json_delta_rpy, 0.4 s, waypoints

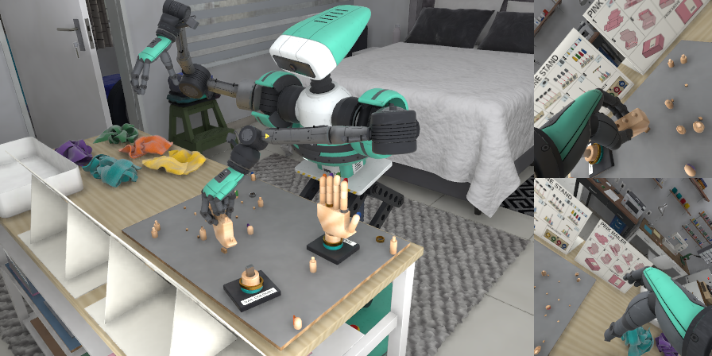R 461 -302 1192, 0 -1 -100, 100 0 0, 96, tips 15 -12 123, 21 106 124, 4 106 125, -13 107 122, -28 104 102. L 547 49 924, 1 0 -100, -96 27 -1, 21, tips 15 -27 124, 23 -62 126, 6 -63 125, -10 -41 57, -21 -40 53. Base. Camera 1127 875 1512, -60 -67 -44, -72 69 -6

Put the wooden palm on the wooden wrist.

{"right": {"position": {"x": 0.1, "y": 0.1, "z": -0.1}}, "left": {"position": {"x": 10.6, "y": 32.9, "z": 22.0}, "rotation": {"roll": 0.1, "pitch": -0.1, "yaw": -17.8}, "grip": 0.06, "thumb": {"thumb_x": 3.9, "thumb_y": -30.0, "thumb_z": -11.0}, "index": {"index_x": -2.3, "index_y": 16.4, "index_z": -6.0}, "middle": {"middle_x": -0.6, "middle_y": 13.4, "middle_z": -6.4}, "ring": {"ring_x": -1.0, "ring_y": -1.0, "ring_z": -1.0}, "little": {"little_x": 0.0, "little_y": -1.0, "little_z": -2.0}}}
